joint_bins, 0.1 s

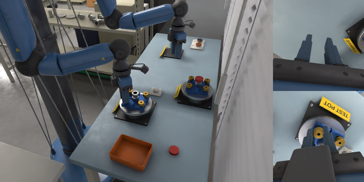R joints -26 -9 110 0 -102 166, 352 -85 90, 0 0 -100, -64 77 0, 23. L joints 10 8 98 0 -107 -150, 479 287 129, 0 0 -100, 64 -77 0, 31. Torso joints 805. Base. Camera 654 -668 643, -31 72 -62, 93 36 -4

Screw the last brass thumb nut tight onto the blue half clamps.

128 128 128 128 128 128 104 128 128 128 128 128 128 85 128 128 128 128
